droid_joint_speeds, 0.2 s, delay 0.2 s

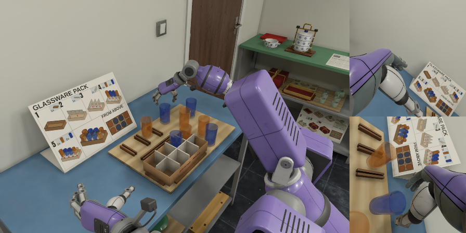R joints 136 45 -78 58 88 -68 -36, 720 -337 145, 23 -27 -94, 75 66 0, 69, tips 15 5 124, 23 89 125, 6 89 126, -10 40 66. L joints 55 70 37 119 87 -71 83, 484 338 317, 52 -79 -33, -84 -54 -5, 96, tips 15 12 123, 21 -106 124, 4 -106 125, -13 -107 122. Torso joints 249. Base. Camera 152 630 815, 39 -73 -56, -87 -49 3

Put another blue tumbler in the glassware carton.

[-0.24, 0.09, 0.01, 0.18, -0.07, 0.21, 0.06, 0.38, -0.001, 0.027, 0.000, 0.000, -0.026, 0.000, 0.000, -0.026, 0.000, 0.000, 0.000, 0.000, 0.00, 0.00, 0.00, 0.00, 0.00, 0.00, 0.00, 0.00, 0.000, 0.000, 0.000, 0.000, 0.000, 0.000, 0.000, 0.000, 0.000, 0.000, 0.000, 0.000, 0.000, 0.000, 0.000, 0.00]
